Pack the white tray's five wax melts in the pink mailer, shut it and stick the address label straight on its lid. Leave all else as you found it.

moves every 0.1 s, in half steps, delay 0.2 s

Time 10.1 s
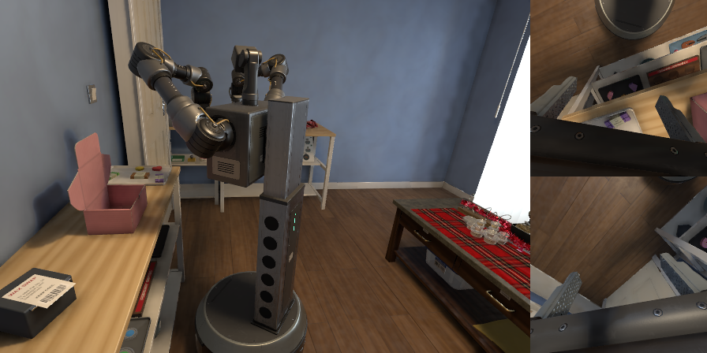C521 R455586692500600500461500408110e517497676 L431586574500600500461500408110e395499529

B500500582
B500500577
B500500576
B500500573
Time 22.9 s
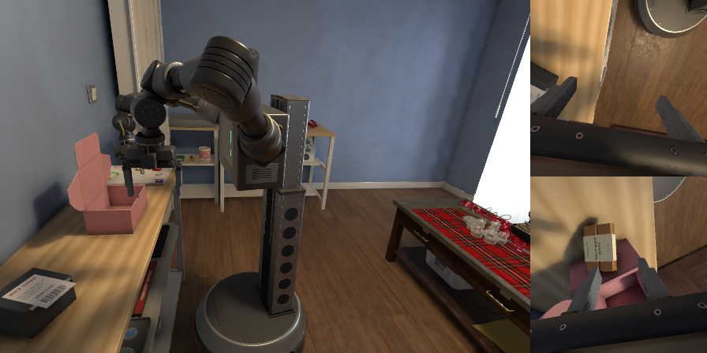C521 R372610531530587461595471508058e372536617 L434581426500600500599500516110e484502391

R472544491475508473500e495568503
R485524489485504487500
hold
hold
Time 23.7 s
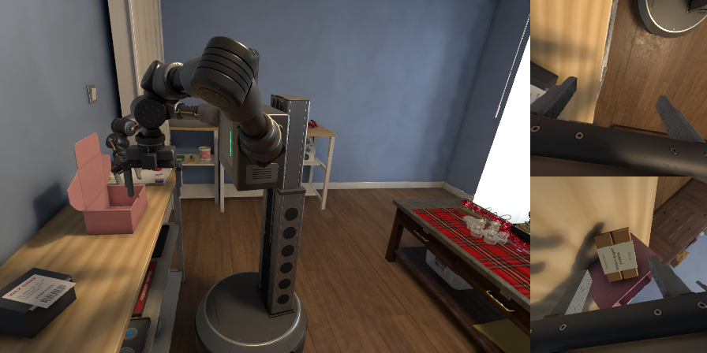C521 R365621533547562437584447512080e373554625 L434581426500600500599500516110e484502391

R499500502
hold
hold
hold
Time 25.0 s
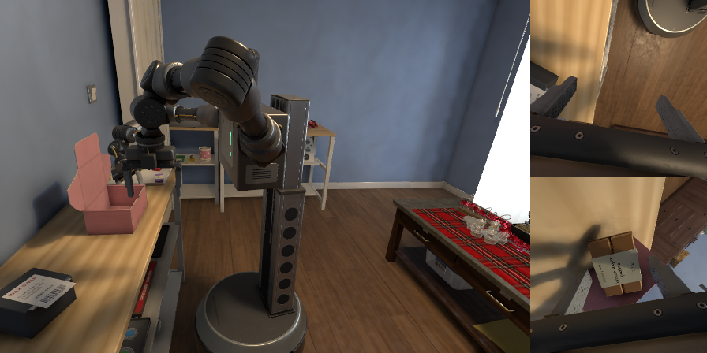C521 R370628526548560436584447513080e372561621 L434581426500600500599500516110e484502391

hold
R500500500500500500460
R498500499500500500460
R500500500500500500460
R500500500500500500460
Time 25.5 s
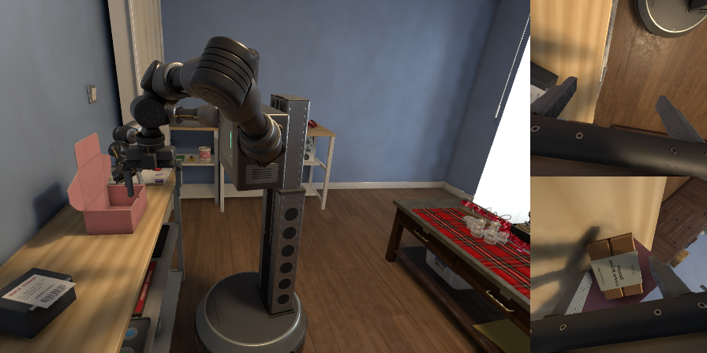C521 R370628526548560436584447513074e372561621 L434581426500600500599500516110e484502391

R500498500500500500490
R500498500500500500490
R500498500498500499490
R500500500
hold
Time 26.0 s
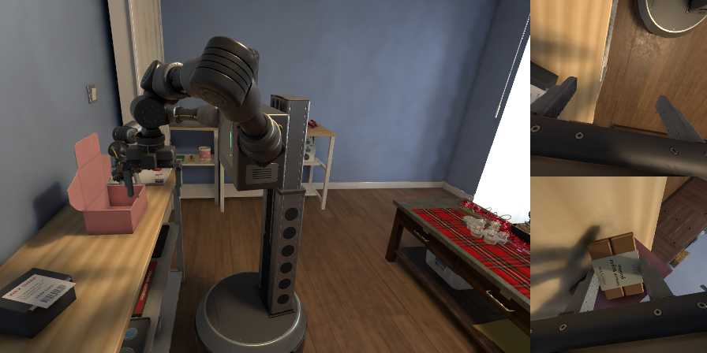C521 R370628526548560436584447513055e372561621 L434581426500600500599500516110e484502391

hold
hold
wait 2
R500482513
R499464527501500503500
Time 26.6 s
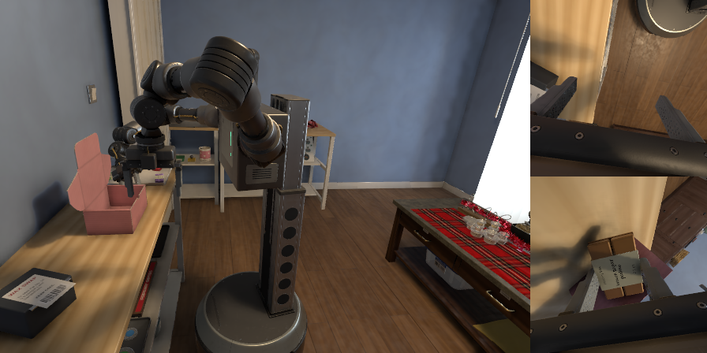C521 R370628526548560436584447513055e372561621 L434581426500600500599500516110e484502391

R499452534503500505500
R503452528508498509500
R508448521521494520500e503428503
R510446514533490534500e498404480
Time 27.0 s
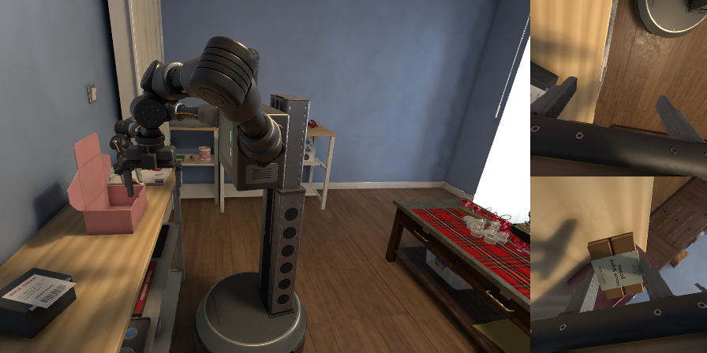C521 R370619531545563437586450512055e374555627 L434581426500600500599500516110e484502391

R512448502541488541500e494394449
R511456491545486542500
R505472472549484544500
R498486455549484544500
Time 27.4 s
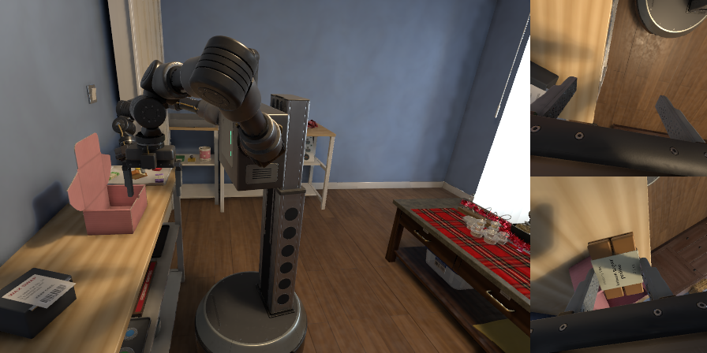C521 R372610533532584456594468508055e374540623 L434581426500600500599500516110e484502391

R494496441549484542500
R495500431547484537500
R500502410530490525500
R504502387511496510500e529490354
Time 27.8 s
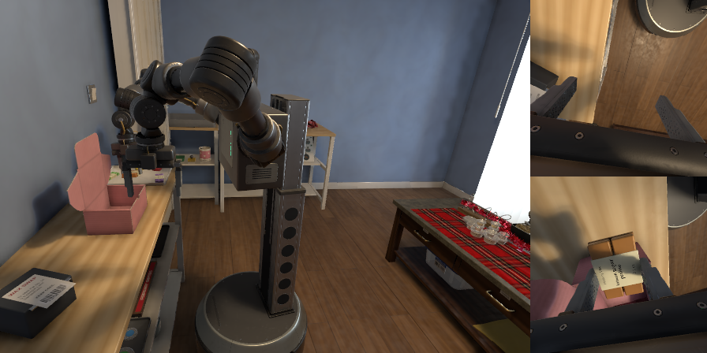C521 R372607522505600495599496514055e373519584 L434581426500600500599500516110e484502391

R506504380
R507506376
R510518379
R509536391499498502500
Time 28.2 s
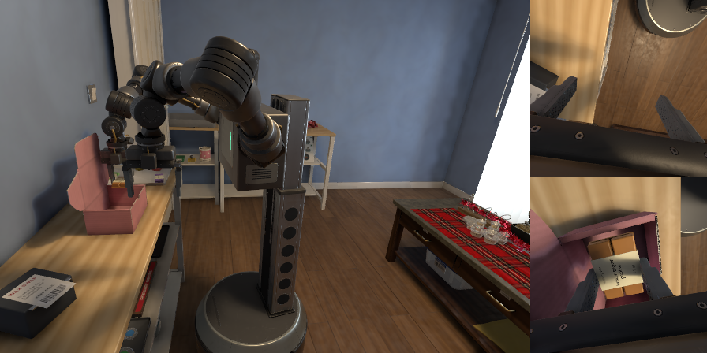C521 R373608497501600500599499516055e380519556 L434581426500600500599500516110e484502391

R505572428
R502600467e502570456
R500600494e491564482
R499584502e490556491
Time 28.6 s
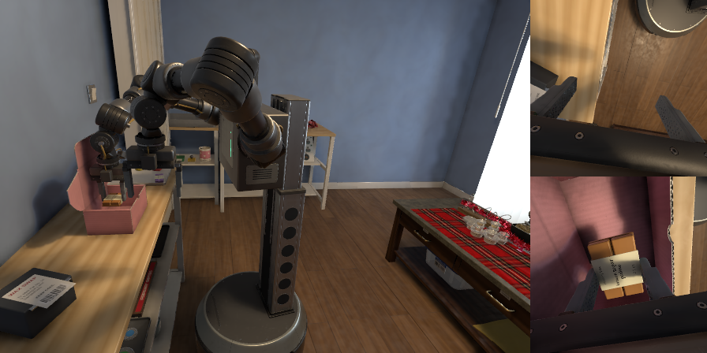C521 R374621481500600501599500517055e385531539 L434581425500600500599500516110e484502391

R499562502e493542496
R503544499
R502524501
hold
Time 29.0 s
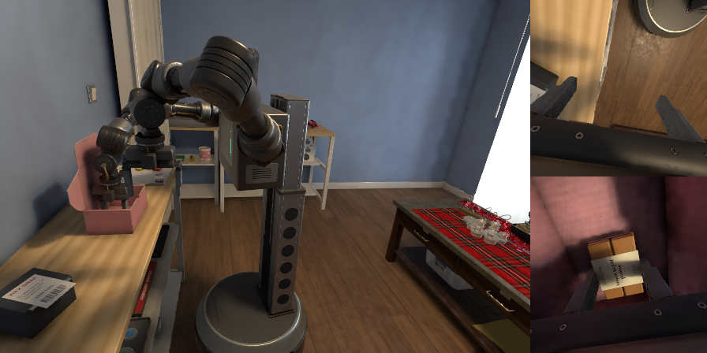C521 R374634481500600500599500517055e384539537 L434581426500600500599500516110e484502391

hold
hold
hold
hold
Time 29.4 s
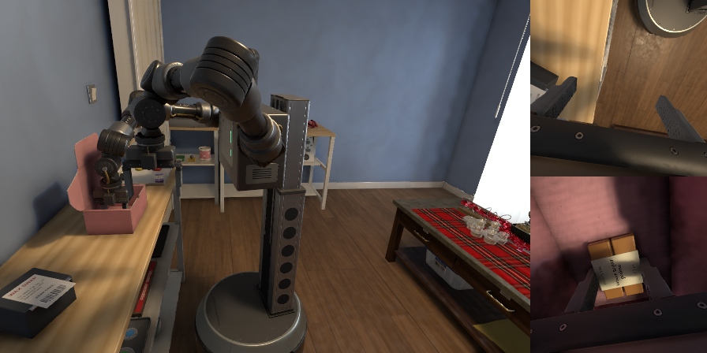C521 R374636481500600500599500517055e383541537 L434581426500600500599500516110e484502391

R500500500500500500513
hold
hold
hold
hold
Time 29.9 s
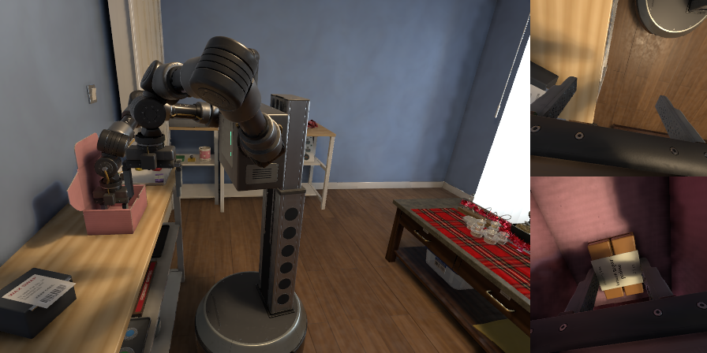C521 R374636481500600500599500517058e383541537 L434581426500600500599500516110e484502391

hold
R500484500
R500456500
R500420500
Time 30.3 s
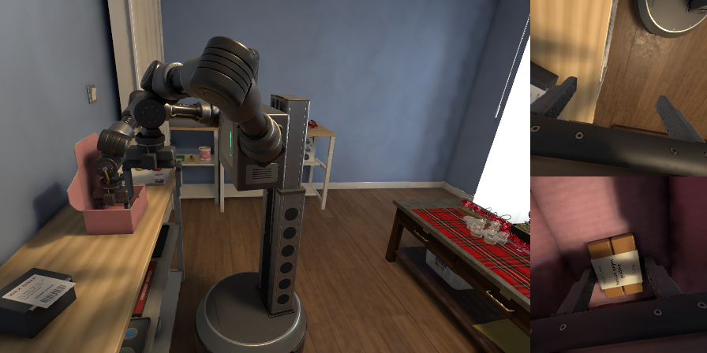C521 R374636481500600500599500517068e383541537 L434581426500600500599500516110e484502391

R499392502
R499392521
R497410554e491428560
R493442590e474442591
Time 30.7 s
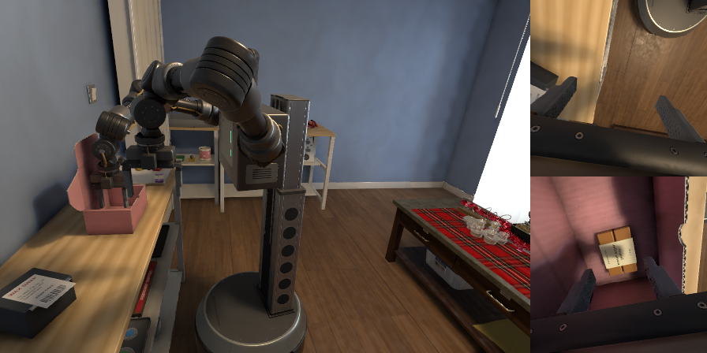C521 R374619482500600500599500517068e384531539 L434581426500600500599500516110e484502391

R491474617
R489494629
R489502629
R487502628501498498500e477490621
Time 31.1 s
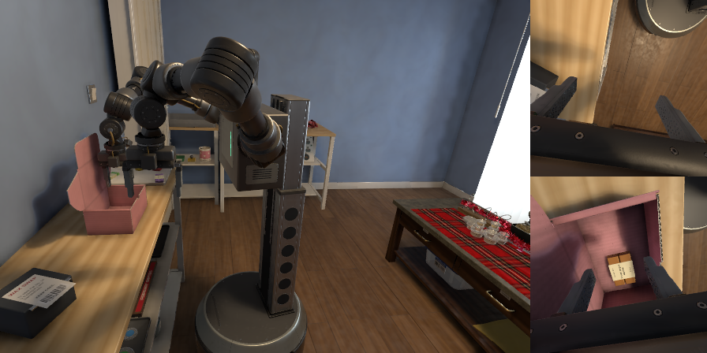C521 R372608501499600500599501517068e380519557 L434581426500600500599500516110e484502391

R485502630503494499500
R485506630503492499500
R491514628501492498500
R498520628500492500500
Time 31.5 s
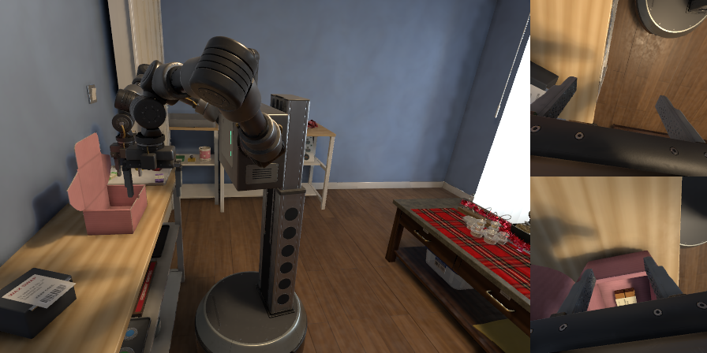C521 R369608528500600500598500519068e374517583 L434581426500600500599500516110e484502391

R505528626500490500500e512514618
R511534626502490501500
R512534622503492499500
R512534624501492498500
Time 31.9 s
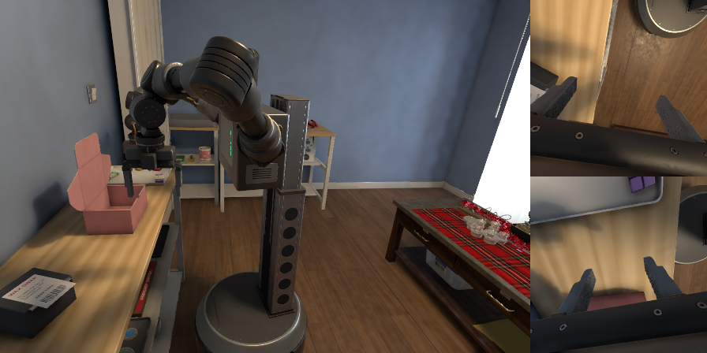C521 R369614558500600500596500527068e376521614 L434581426500600500599500516110e484502391

R510534621500492500500
R512532609500492500500e543530599
R511524588502494501500
R506514557502496501500
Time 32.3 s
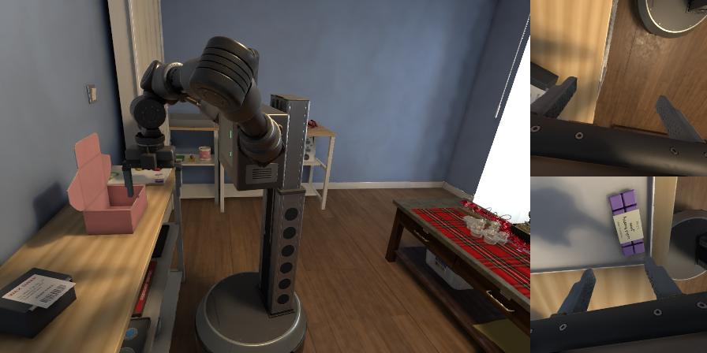C521 R372621580500600500595500532068e381528633 L434581426500600500599500516110e484502391

R502508526
hold
hold
hold
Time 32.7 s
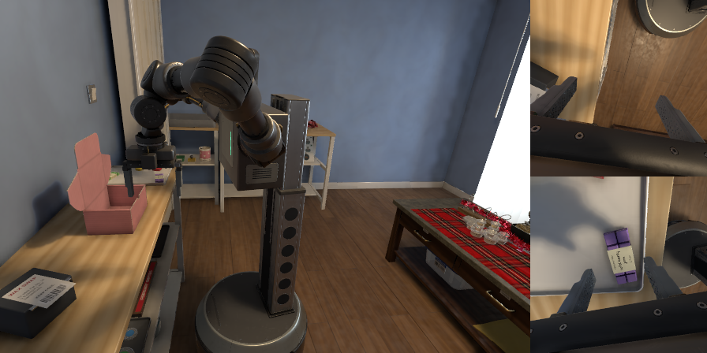C521 R373624590500600500594500534068e387531644 L434581426500600500599500516110e484502391

R502498501500500500487
hold
hold
hold
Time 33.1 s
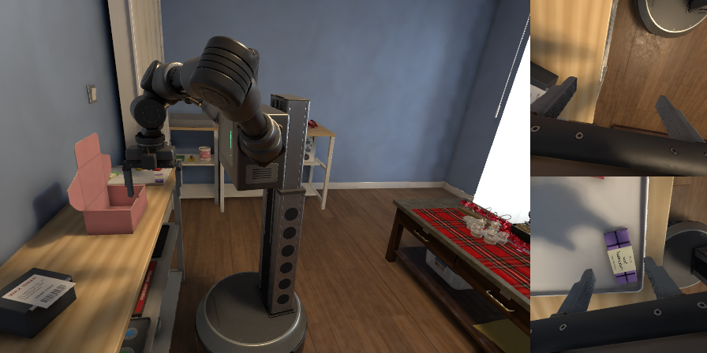C521 R373623590500600500594500534062e387531644 L434581426500600500599500516110e484502391

R497510501
R498526506
R497538508
R497542508
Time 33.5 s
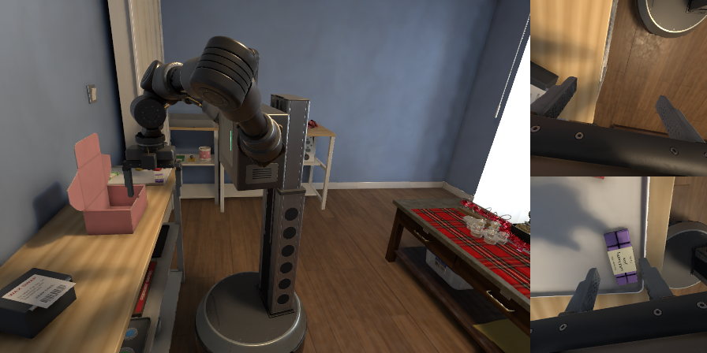C521 R372626591500600500594500534055e387533644 L434581426500600500599500516110e484502391

R498540506
R501538503
R502526501
R500512500
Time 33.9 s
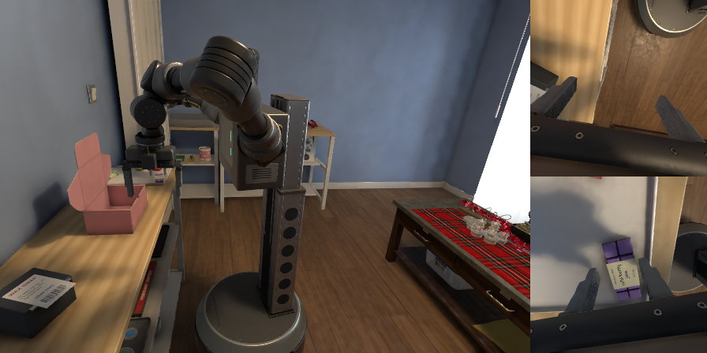C521 R372634592500600500594500534055e386538644 L434581426500600500599500516110e484502391

R500502500
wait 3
R500500500500500500460
R500500500500500500460
R500500500500500500460
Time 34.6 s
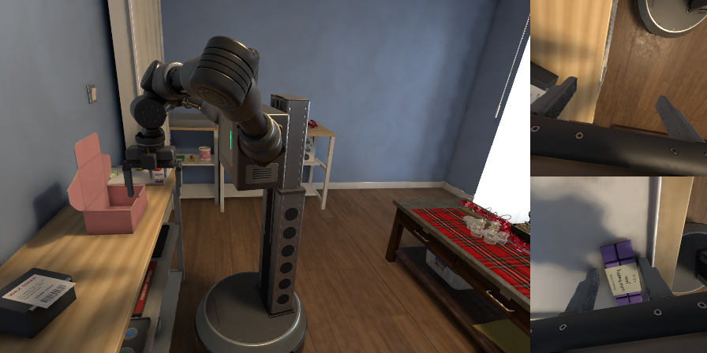C521 R372636592500600500594500534055e385539644 L434581426500600500599500516110e484502391

R500500500500500500460
R500500500500500500490
R500500500500500500490
R500494500500500500490
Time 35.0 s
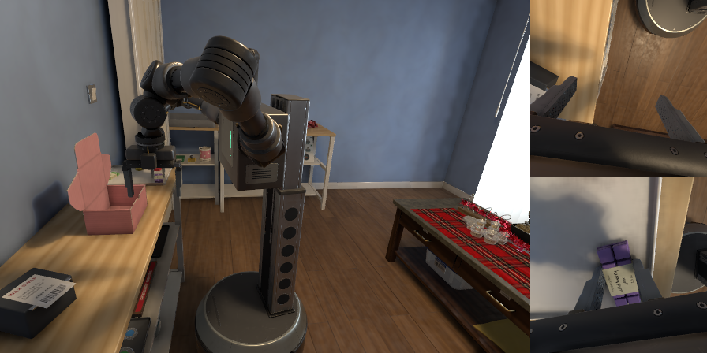C521 R372636592500600500594500534039e385539644 L434581426500600500599500516110e484502391

R501472498
R499446489
R497432459500502500500
R494432422500506500500
R491444394500508500500
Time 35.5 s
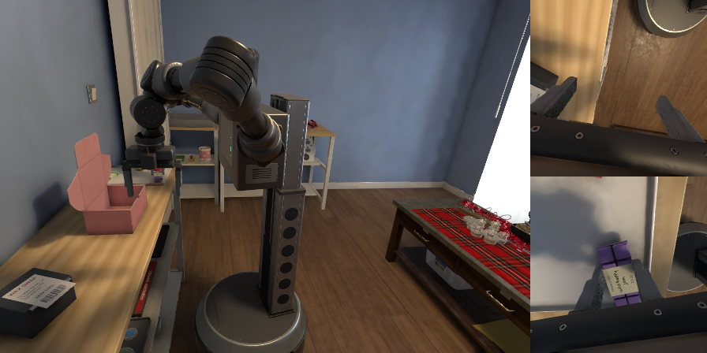C521 R372631591500600500594500534039e386536645 L434581426500600500599500516110e484502391

R489456380501508498500
R490464379501508498500
R491464381500508500500e472464387
R491464379499508502500e481464386
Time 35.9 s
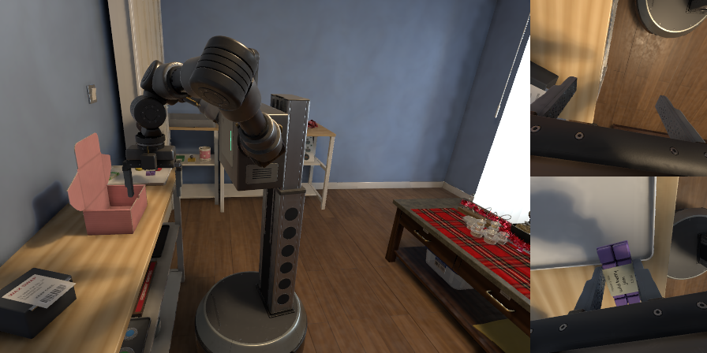C521 R370619571500600500596500529039e379527627 L434581426500600500599500516110e484502391

R492464377499508502500e487470386
R497472377498508499500e492480390
R503480375498508499500
R510490375500508500500
